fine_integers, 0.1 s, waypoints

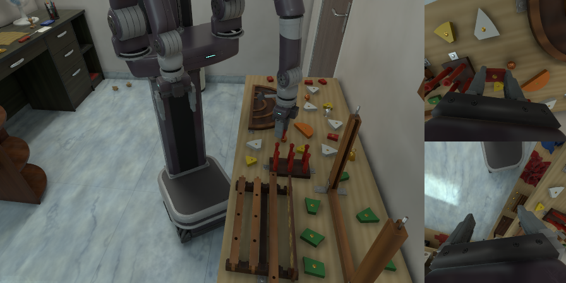R 325 -129 232, 0 0 -100, 0 100 0, 94. L 420 228 85, 0 0 -100, -52 86 0, 39. Base. Camera 1078 -322 745, -71 29 -65, 41 91 -4
32549,-12852,23213,0,-31388,19,9400,42020,22840,8469,8396,-30263,21,3942,0,0,0

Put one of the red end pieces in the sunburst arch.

32507,-12837,23240,0,-31407,14,9400,38243,23863,10386,14039,-27935,-13,3528,56,13,-14
